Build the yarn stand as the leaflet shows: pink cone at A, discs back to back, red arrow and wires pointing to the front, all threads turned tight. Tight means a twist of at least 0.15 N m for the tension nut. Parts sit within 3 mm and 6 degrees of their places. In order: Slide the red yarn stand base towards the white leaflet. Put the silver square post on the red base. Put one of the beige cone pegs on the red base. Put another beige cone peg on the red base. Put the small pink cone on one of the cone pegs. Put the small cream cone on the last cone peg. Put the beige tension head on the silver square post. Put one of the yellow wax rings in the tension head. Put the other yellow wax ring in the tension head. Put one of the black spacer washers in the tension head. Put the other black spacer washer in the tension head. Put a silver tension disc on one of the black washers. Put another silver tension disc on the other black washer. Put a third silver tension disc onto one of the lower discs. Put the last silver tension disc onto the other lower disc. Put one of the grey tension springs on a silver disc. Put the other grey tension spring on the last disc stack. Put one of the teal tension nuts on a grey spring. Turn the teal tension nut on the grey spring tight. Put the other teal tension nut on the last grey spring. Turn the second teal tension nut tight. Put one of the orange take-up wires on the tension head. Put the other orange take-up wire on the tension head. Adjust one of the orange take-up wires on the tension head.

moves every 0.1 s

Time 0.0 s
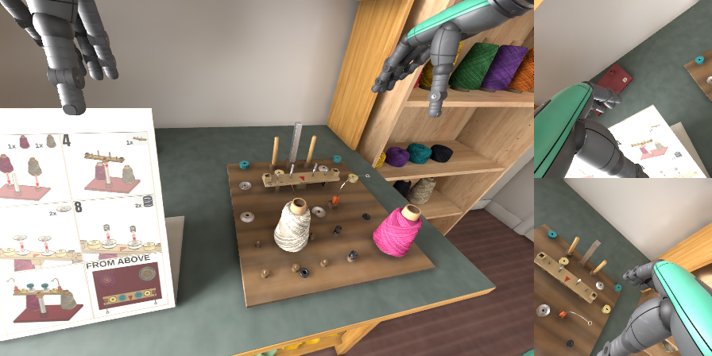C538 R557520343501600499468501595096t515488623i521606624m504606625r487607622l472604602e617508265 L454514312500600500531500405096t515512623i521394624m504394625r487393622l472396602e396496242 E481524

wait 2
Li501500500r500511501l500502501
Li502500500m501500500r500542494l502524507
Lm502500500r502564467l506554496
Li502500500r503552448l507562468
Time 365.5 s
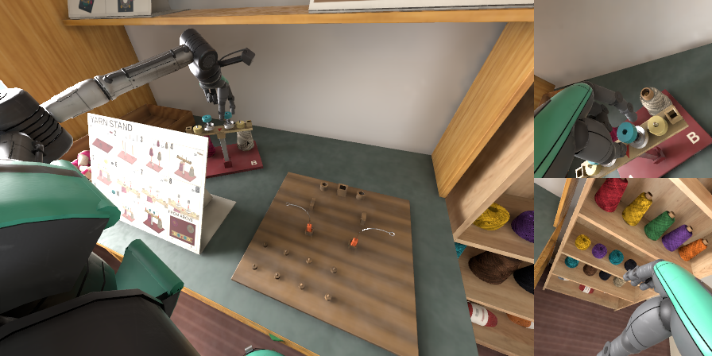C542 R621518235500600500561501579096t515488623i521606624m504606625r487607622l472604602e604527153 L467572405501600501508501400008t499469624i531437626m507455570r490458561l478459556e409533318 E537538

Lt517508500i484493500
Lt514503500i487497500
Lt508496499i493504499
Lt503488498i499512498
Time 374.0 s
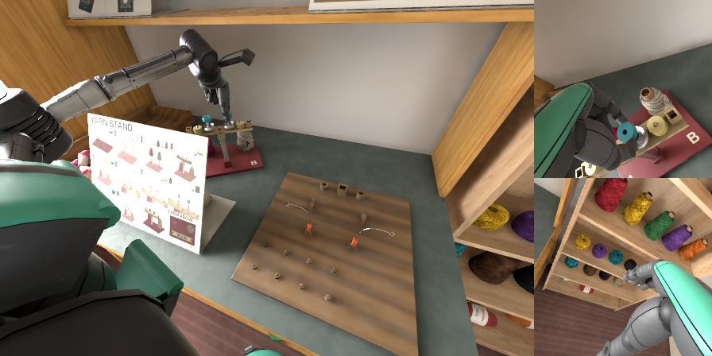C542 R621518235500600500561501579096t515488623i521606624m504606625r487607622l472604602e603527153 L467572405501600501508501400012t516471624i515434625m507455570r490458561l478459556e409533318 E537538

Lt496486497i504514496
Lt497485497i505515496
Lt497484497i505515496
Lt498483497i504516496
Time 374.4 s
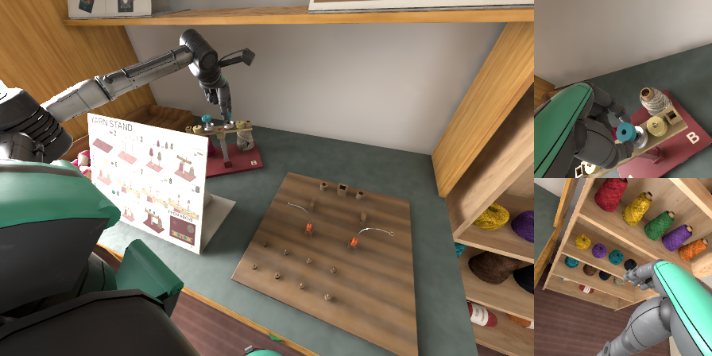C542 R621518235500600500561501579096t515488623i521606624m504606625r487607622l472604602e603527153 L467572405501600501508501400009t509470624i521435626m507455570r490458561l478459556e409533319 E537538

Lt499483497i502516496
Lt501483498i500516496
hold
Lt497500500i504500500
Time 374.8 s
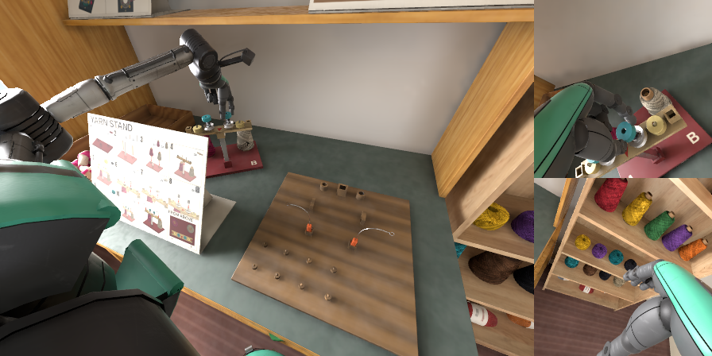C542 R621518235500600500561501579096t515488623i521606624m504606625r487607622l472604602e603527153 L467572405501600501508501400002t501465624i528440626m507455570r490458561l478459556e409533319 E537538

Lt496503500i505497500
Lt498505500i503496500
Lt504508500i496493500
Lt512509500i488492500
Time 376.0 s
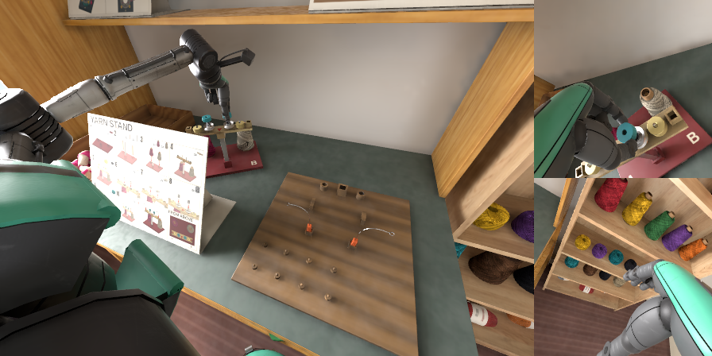C542 R621518235500600500561501579096t515488623i521606624m504606625r487607622l472604602e603527153 L467572405501600501508501400011t514471624i515434626m507455570r490458561l478459556e409533319 E537538

Lt497486497i505514496
Lt496485497i505515496
Lt497484497i504515496
Lt499483497i503516496
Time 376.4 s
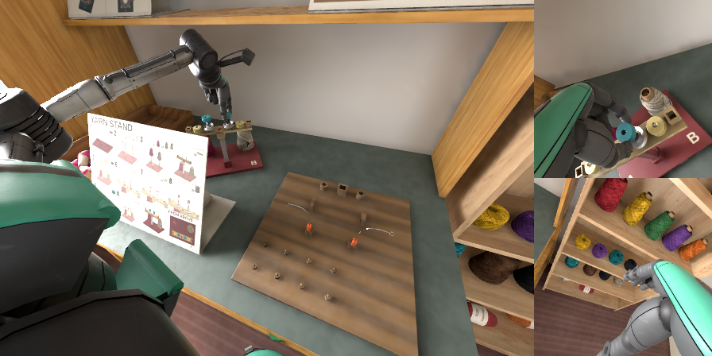C542 R621518235500600500561501579096t515488623i521606624m504606625r487607622l472604602e603527153 L467572405501600501508501400009t508470624i521436626m507455570r490458561l478459556e409533319 E537538

Lt501483498i502516496
hold
Lt496498500i503502500
Lt495502500i504498500
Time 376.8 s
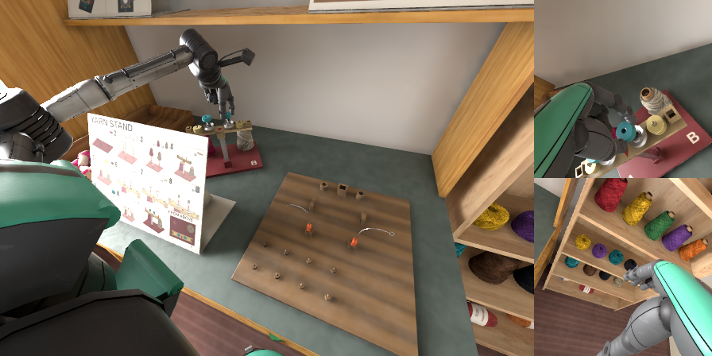C542 R621518235500600500561501579096t515488623i521606624m504606625r487607622l472604602e603527153 L467572405501600501508501400002t501465624i529440626m507455570r490458561l478459556e409533319 E537538

Lt496503500i504497500
Lt501506500i499494500
Lt509508500i492492500
Lt516509500i485492500
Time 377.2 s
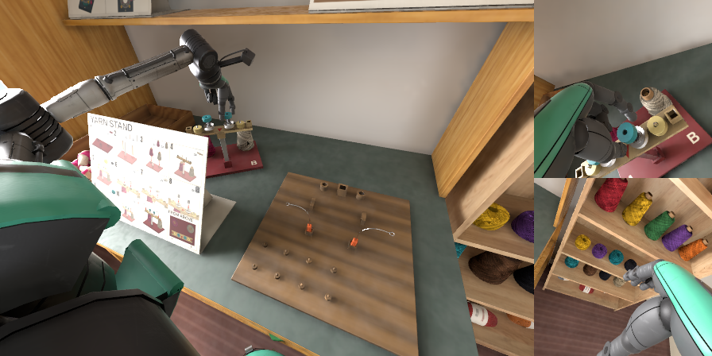C542 R621518235500600500561501579096t515488623i521606624m504606625r487607622l472604602e604527153 L467572405501600501508501400010t501470624i529434626m507455570r490458561l478459556e409533318 E537538

Lt516506500i485495500
Lt511499499i491501499
Lt505491498i498510498
Lt501485497i501515497
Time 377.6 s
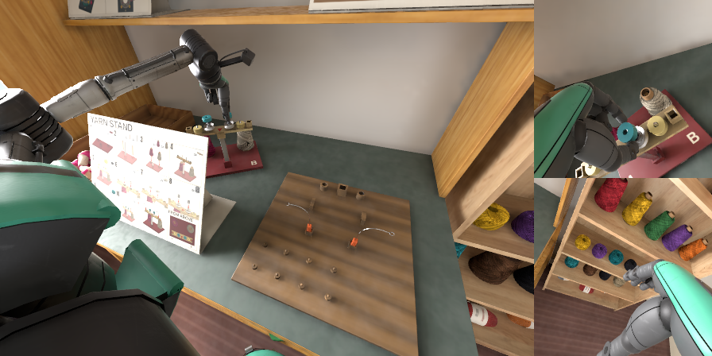C542 R621518235500600500561501579096t515488623i521606624m504606625r487607622l472604602e603527153 L467572405501600501508501400014t516473624i515432625m507455570r490458561l478459556e409533319 E537538

Lt498486497i502515497
Lt497487497
Li503514496
Lt497486497i504514496
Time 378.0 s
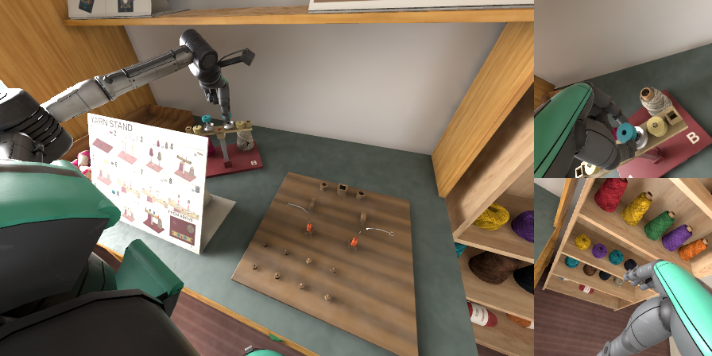C542 R621518235500600500561501579096t515488623i521606624m504606625r487607622l472604602e603527153 L467572405501600501508501400011t514471624i516434625m507455570r490458561l478459556e409533319 E537538

Lt497485497i505515496
Lt497484497i505515496
Lt498483497
Lt499483497i501515496
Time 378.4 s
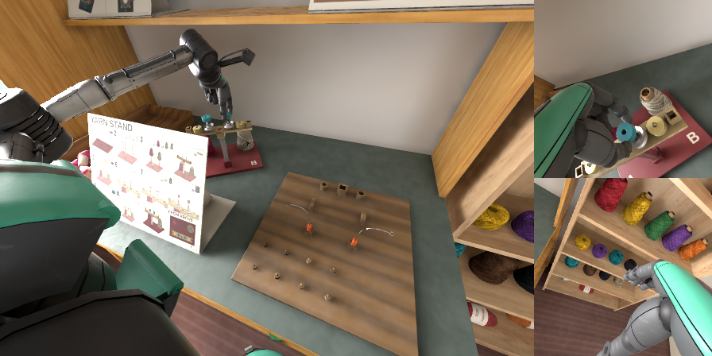C542 R621518235500600500561501579096t515488623i521606624m504606625r487607622l472604602e603527153 L467572405501600501508501400007t506469624i524437625m507455570r490458561l478459556e409533319 E537538

Lt501483498i500515496
Lt496497500i504503500
Lt496500500i505500500
Lt496503500i505498500
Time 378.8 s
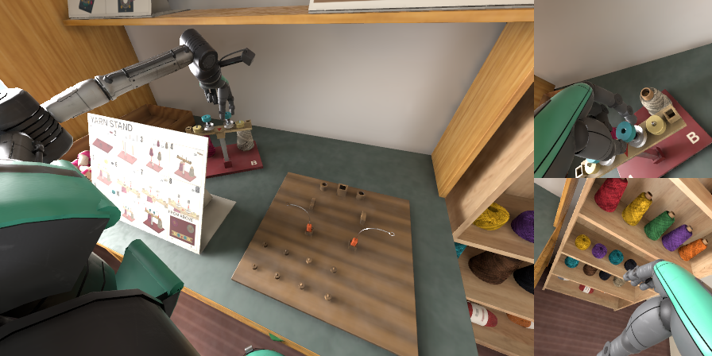C542 R621518235500600500561501579096t515488623i521606624m504606625r487607622l472604602e603527153 L467572405501600501508501400003t500465624i530440626m507455570r490458561l478459556e409533319 E537538

L500501500t499504500i502496500
Lt506508500i495493500
Lt514509500i487492500
Lt517507500i483493500
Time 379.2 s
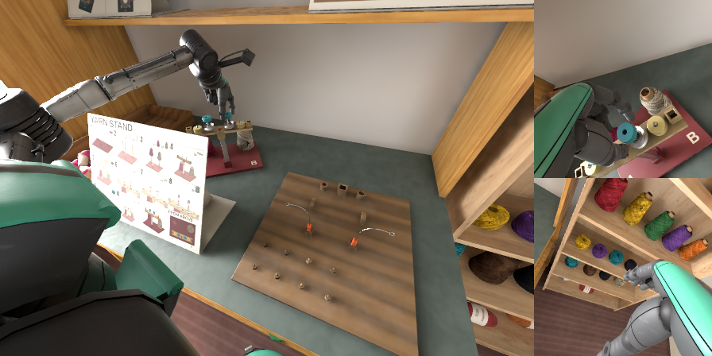C542 R621518235500600500561501579096t515488623i521606624m504606625r487607622l472604602e603527153 L467572405501600501508501400013t504472624i526433626m507455570r490458561l478459556e409533318 E537538

Lt513502500i488498500
Lt507494499i495506499
Lt502487497i500514497
Lt501485497i502516497
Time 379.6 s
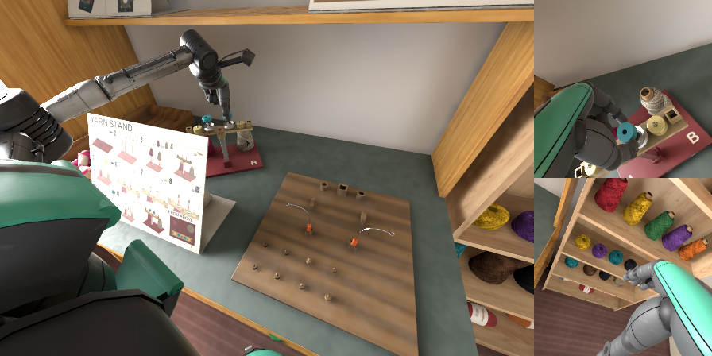C542 R621518235500600500561501579096t515488623i521606624m504606625r487607622l472604602e603527153 L467572405501600501508501400013t517472624i515433625m507455570r490458561l478459556e409533318 E537538

Lt497487497i502514497
hold
Lt496487497i504514496
Lt496485497i505514496
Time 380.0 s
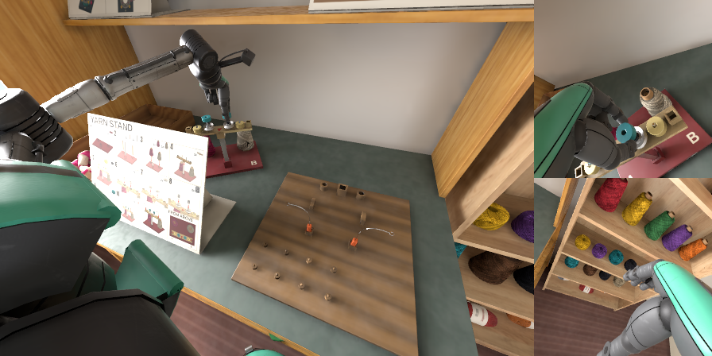C542 R621518235500600500561501579096t515488623i521606624m504606625r487607622l472604602e603527153 L467572405501600501508501400011t514471624i516434626m507455570r490458561l478459556e409533319 E537538

Lt496484497i505515496
Lt497483497i504515496
Lt499483497i503516496
Lt501483497i501516496
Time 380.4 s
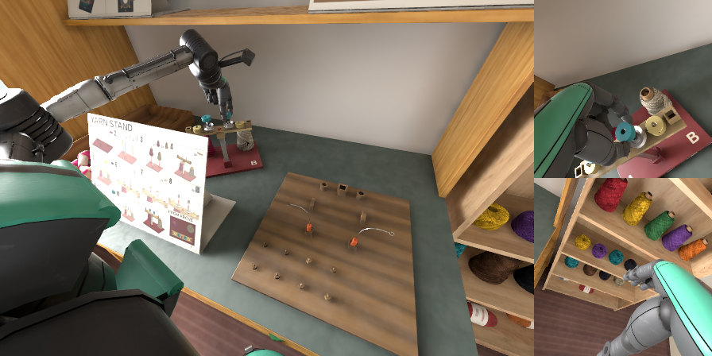C542 R621518235500600500561501579096t515488623i521606624m504606625r487607622l472604602e603527153 L467572405501600501508501400006t504467624i525437626m507455570r490458561l478459556e409533319 E537538

hold
Lt497499500i504501500
Lt495502500i505498499
Lt497504500i504497499
